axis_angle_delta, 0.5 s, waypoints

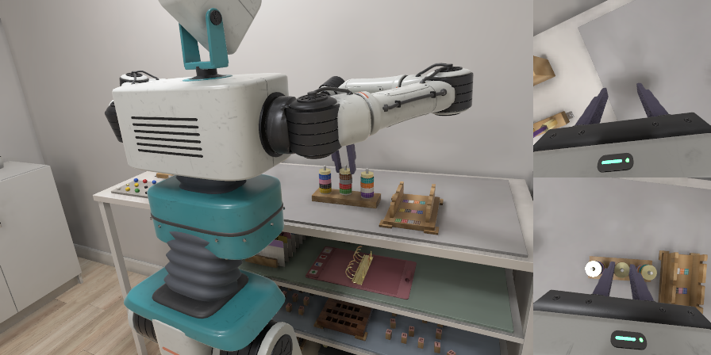R 493 -132 115, 34 0 -94, 0 -100 0, 33. L 539 244 98, 26 -5 -97, -18 -98 0, 68. Base. Camera -515 -503 476, 79 52 -33, 52 -85 -9

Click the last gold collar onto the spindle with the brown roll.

right position: 0.0 0.0 -0.4; rotation: 0.21 0.96 -0.18 0.1; gripper: 4.8
left position: 0.0 0.0 0.0
